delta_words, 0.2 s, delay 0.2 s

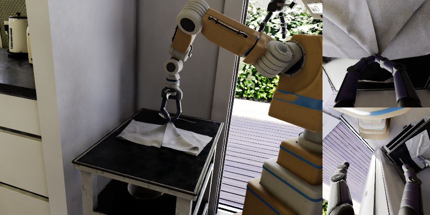R 481 72 1172, 0 100 0, -91 0 -42, 126, tips 0 -74 146, 0 74 147. L 62 443 1088, 0 100 -1, -93 1 36, 0, tips 0 6 146, 0 -10 147. Camera 1182, 2 34 94, 100 -5 0

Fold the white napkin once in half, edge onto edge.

R right 0 L right 1 down 8 away 3 tipaway 0t500487494i500520491
